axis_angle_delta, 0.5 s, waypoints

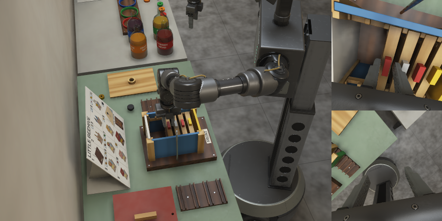R 449 -282 1089, 0 0 -100, -18 -98 0, 70. L 490 281 923, 0 0 -100, -94 -33 0, 26. Base. Camera 247 1534 2382, 14 -67 -73, -99 -17 -3

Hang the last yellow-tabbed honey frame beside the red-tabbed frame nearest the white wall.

right position: 0.0 0.0 0.0
left position: 2.0 -8.0 9.5; rotation: -0.81 0.25 0.53 0.1; gripper: 4.0
base: 0.0 0.0 0.0
